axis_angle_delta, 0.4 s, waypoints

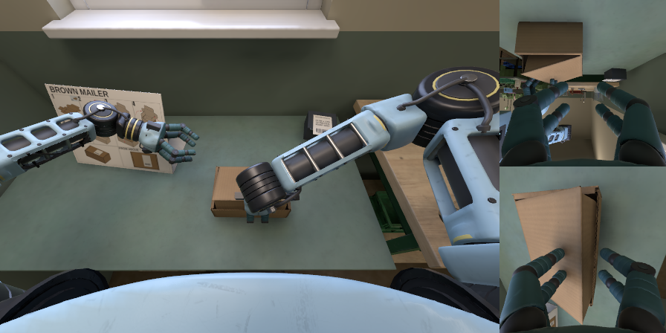R 317 -20 122, 27 -1 -96, -96 1 -27, 49, tips 18 -33 132, 19 32 131, -19 32 131, -19 -33 131. L 463 178 183, -1 -86 -50, 100 -1 0, 40, tips 18 28 131, 19 -28 131, -19 -28 131, -19 28 131. Base. Head 0 57. Camera 123 2 608, 54 0 -84, 0 -100 0

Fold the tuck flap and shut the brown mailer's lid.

right position: -0.8 0.0 -2.3; rotation: 0.06 1.00 0.00 12.8; gripper: 4.1; thumb: 0.0 0.4 -0.1; index: 0.0 -0.5 0.0; middle: 0.0 -0.5 0.0; ring: 0.0 0.6 -0.1
left position: 0.0 0.0 0.0; gripper: 4.0; thumb: 0.0 0.0 0.0; index: 0.0 0.0 0.0; middle: 0.0 0.1 0.0; ring: 0.0 0.0 0.0
base: 0.0 0.0 0.0
head: 0.1 0.0
